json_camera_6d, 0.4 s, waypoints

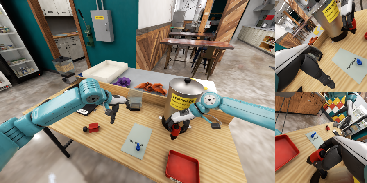R 196 195 543, 0 81 58, -98 -11 14, 35, tips 15 21 124, 24 72 125, 6 71 125. L -85 115 537, 0 82 58, -60 46 -65, 96, tips 15 12 123, 24 -105 124, 6 -106 125. Base. Camera 1409, 0 -82 -58
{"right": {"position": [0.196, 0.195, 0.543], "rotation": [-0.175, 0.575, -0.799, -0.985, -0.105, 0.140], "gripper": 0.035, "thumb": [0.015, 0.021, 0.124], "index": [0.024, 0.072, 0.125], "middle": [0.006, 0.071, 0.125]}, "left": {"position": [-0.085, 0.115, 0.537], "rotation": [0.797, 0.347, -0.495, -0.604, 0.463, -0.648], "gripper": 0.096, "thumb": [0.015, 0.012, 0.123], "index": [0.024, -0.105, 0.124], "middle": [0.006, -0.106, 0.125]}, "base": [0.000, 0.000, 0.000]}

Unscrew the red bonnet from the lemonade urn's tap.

{"right": {"position": [0.196, 0.196, 0.541], "rotation": [-0.252, 0.558, -0.791, -0.968, -0.147, 0.204], "gripper": 0.037, "thumb": [0.015, 0.020, 0.124], "index": [0.024, 0.073, 0.125], "middle": [0.006, 0.073, 0.126]}, "left": {"position": [-0.085, 0.115, 0.537], "rotation": [0.797, 0.348, -0.494, -0.604, 0.463, -0.648], "gripper": 0.096, "thumb": [0.015, 0.012, 0.123], "index": [0.023, -0.106, 0.124], "middle": [0.006, -0.106, 0.125]}, "base": [0.000, 0.000, 0.000]}
